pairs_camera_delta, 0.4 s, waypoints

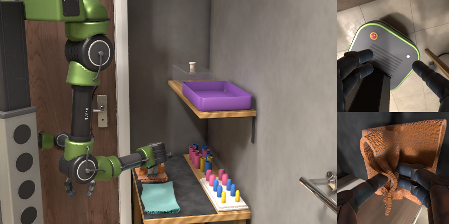R -76 250 1882, -10 65 75, 14 76 -64, 11, tips 0 -15 144, 12 13 146, -12 14 146. L -369 341 1837, 0 97 24, 98 5 -18, 56, tips 0 37 145, 12 -36 147, -12 -36 146. Base. Camera 1480, 0 -97 -24

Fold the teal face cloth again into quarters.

R: position x=+1 y=-1 z=-6 rotation rx=-8.2 ry=+0.4 rz=-1.4 grip=+15 thumb thumb_x=+0 thumb_y=-8 thumb_z=+1 index index_x=+0 index_y=+8 index_z=+1 middle middle_x=+0 middle_y=+8 middle_z=+0 | L: position x=+0 y=+0 z=+0 index index_x=+0 index_y=-1 index_z=+0 middle middle_x=+0 middle_y=+0 middle_z=+0
